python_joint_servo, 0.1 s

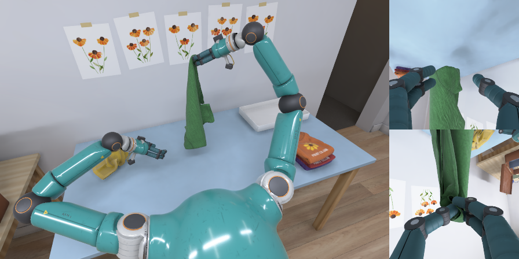R joints 152 72 -52 78 107 -80 -80, 541 -124 570, 61 65 -45, -73 68 0, 0, tips 0 -2 141, 12 5 144, -12 7 144. L joints 105 92 -46 128 -71 55 95, 472 106 218, 34 -65 -68, 89 46 1, 60, tips 0 39 145, 12 -38 146, -12 -38 147. Torso joints 323. Base. Camera -246 116 843, 77 -20 -60, -30 -95 -6
right.servo_j([2.645, 1.259, -0.902, 1.365, 1.871, -1.403, -1.399])
right.gripper.move(0.000)
right.move_thumb(0.000, -0.002, 0.141)
right.move_index(0.012, 0.005, 0.144)
right.move_middle(-0.012, 0.007, 0.144)
left.servo_j([1.837, 1.604, -0.801, 2.240, -1.246, 0.955, 1.656])
left.gripper.move(0.060)
left.move_thumb(0.000, 0.039, 0.145)
left.move_index(0.012, -0.038, 0.146)
left.move_middle(-0.012, -0.038, 0.147)
torso.move(0.323)
base.move(0.000, 0.000, 0.000)

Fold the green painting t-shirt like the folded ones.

right.servo_j([2.671, 1.267, -0.928, 1.398, 1.804, -1.415, -1.307])
right.move_thumb(0.000, 0.019, 0.127)
right.move_index(0.012, -0.013, 0.134)
right.move_middle(-0.012, -0.014, 0.133)
left.servo_j([1.857, 1.574, -0.803, 2.234, -1.265, 0.965, 1.690])
left.move_middle(-0.012, -0.038, 0.146)
